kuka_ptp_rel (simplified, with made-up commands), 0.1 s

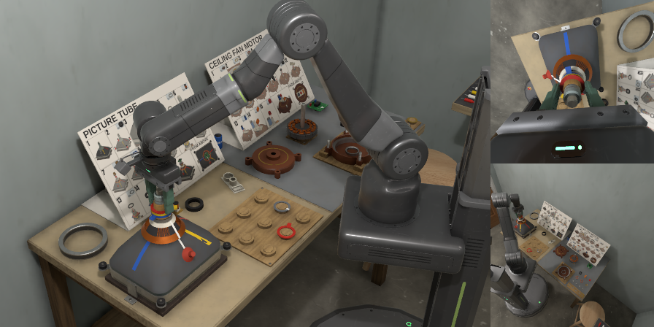R joints -28 45 72 0 64 -30, 590 206 214, -1 0 -100, 84 -54 -1, 48. Torso joints 493. Base. Camera 152 1361 1198, 16 -80 -58, -98 -20 0

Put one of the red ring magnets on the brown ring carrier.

GRIP(63.1)
